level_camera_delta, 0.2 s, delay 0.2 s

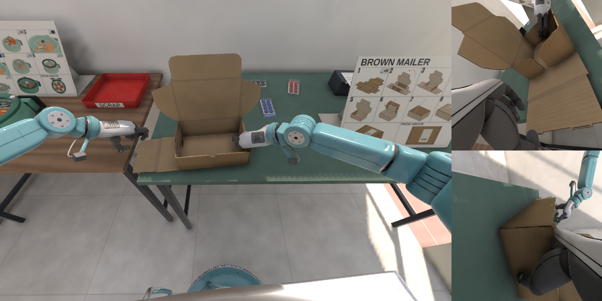R 68 488 411, -14 78 61, -99 -6 -15, 4, tips 14 39 122, 21 58 123, 5 58 124. L -316 476 391, 5 98 17, -81 14 -57, 24, tips 16 -19 106, 16 -75 108, 6 -43 74. Base. Camera 513, 0 80 61, 100 0 0

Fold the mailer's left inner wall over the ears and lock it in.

R502515499502499499496t504524488i499490496m500492496 L499509503500500501499t500500500i500501500m500500500 B500500500
